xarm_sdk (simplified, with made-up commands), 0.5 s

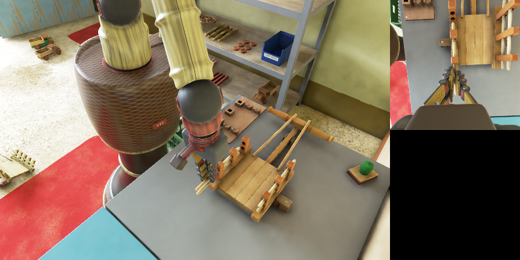R 543 -51 97, -3 17 -99, 98 20 0, 6. Base. Camera 856 -344 689, -56 43 -71, 61 79 0
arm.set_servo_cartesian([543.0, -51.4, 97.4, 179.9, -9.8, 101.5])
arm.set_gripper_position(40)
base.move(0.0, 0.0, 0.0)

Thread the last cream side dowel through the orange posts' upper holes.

arm.set_servo_cartesian([542.3, -48.0, 97.2, 179.9, -9.8, 101.5])
arm.set_gripper_position(0)
base.move(-0.1, 0.0, 0.0)
